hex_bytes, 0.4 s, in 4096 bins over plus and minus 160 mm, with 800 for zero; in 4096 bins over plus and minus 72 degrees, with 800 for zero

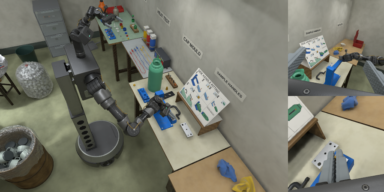R 277 1263 866, 74 58 -34, -42 0 -91, 3. L -205 795 1458, 74 8 -66, -67 8 -74, 110. Base. Camera 1505, 2 76 65, 100 -3 0

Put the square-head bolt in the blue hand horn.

803813806800800800FFF800800800800800800000800800800
